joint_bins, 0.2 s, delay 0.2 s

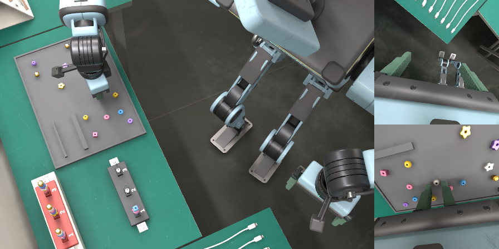R joints 138 62 -118 111 -87 75 -109, 476 -339 841, 1 0 -100, -42 -91 -1, 23. L joints 7 132 40 114 128 -82 45, 426 284 1056, 0 0 -100, 0 -100 0, 110. Torso joints 352. Base. Camera 833 216 2099, -32 -22 -92, -64 76 4

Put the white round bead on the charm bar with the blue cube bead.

130 126 120 127 127 121 128 52 129 128 128 128 128 127 128 255 127 128 128 128
